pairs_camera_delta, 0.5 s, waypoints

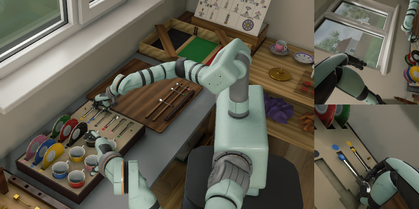R -256 30 1831, -7 76 64, -93 -28 23, 5, tips 15 26 91, 15 49 92, 6 38 53. L -179 137 1080, -59 34 73, 14 94 -32, 81, tips 13 10 103, 18 -89 104, 3 -90 105. Camera 1259, 7 -77 -64

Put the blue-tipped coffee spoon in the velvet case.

R: position x=+0 y=+0 z=+0 grip=+15 thumb thumb_x=-1 thumb_y=-8 thumb_z=+1 index index_x=-2 index_y=+14 index_z=+0 middle middle_x=+0 middle_y=+0 middle_z=+5 | L: position x=+0 y=+0 z=+0 thumb thumb_x=+0 thumb_y=+0 thumb_z=+0 index index_x=+0 index_y=+0 index_z=+0 middle middle_x=+0 middle_y=+0 middle_z=+0
